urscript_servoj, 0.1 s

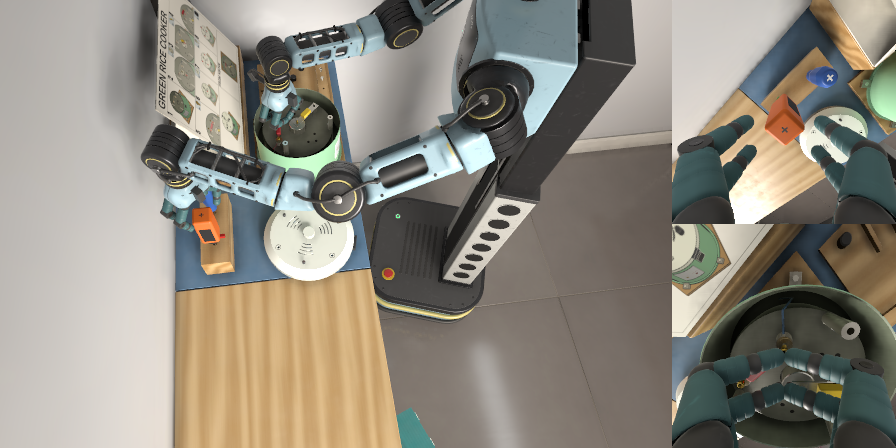R joints 40 -13 -33 56 12 -96 149, 516 12 922, 0 0 -100, -41 -91 0, 0, tips 19 -7 110, 19 8 110, -19 6 108, -19 -6 108. L joints 61 30 -36 50 46 -99 68, 604 360 1035, 0 0 -100, -44 -90 0, 62, tips 19 39 131, 19 -39 131, -19 -39 131, -19 39 131. Torso joints 837. Base. Camera 237 772 1971, 7 -42 -90, -98 -20 2
servoj([0.7017, -0.2310, -0.5749, 0.9706, 0.2086, -1.6720, 2.5973]) # right
rq_move(255) # right
set_thumb([0.019, -0.007, 0.110]) # right
set_index([0.019, 0.008, 0.110]) # right
set_middle([-0.019, 0.006, 0.108]) # right
set_ring([-0.019, -0.006, 0.108]) # right
servoj([1.0675, 0.5200, -0.6227, 0.8660, 0.7967, -1.7335, 1.1835]) # left
rq_move(114) # left
set_thumb([0.019, 0.039, 0.131]) # left
set_index([0.019, -0.039, 0.131]) # left
set_middle([-0.019, -0.039, 0.131]) # left
set_ring([-0.019, 0.039, 0.131]) # left
set_torso([0.837])
set_base([0.000, 0.000, 0.0000])

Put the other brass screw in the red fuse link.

servoj([0.6995, -0.2294, -0.5753, 0.9708, 0.2078, -1.6679, 2.5966]) # right
set_thumb([0.019, -0.003, 0.107]) # right
set_index([0.019, 0.002, 0.106]) # right
set_middle([-0.019, 0.003, 0.106]) # right
set_ring([-0.019, -0.003, 0.106]) # right
rq_move(113) # left
set_base([0.000, 0.000, 0.0001])
